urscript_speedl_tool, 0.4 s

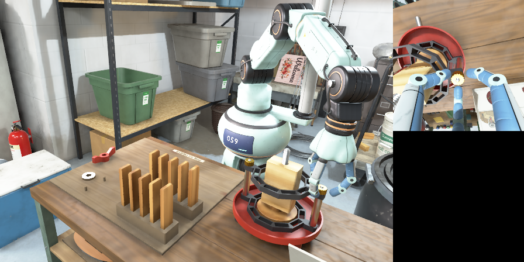R 311 381 576, -2 100 2, 19 3 -98, 35, tips 0 -25 146, 23 13 147, -23 12 147. Base. Camera 549, 2 39 92, 100 -4 0

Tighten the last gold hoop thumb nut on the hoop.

speedl(in_tool([0.000, 0.000, -0.021, 0.00, 0.00, 0.00]), a=5)
rq_move(194)
set_thumb([0.000, 0.000, 0.000])
set_index([0.000, 0.000, 0.000])
set_middle([0.005, -0.004, -0.002])
set_base([0.000, 0.000, 0.000])
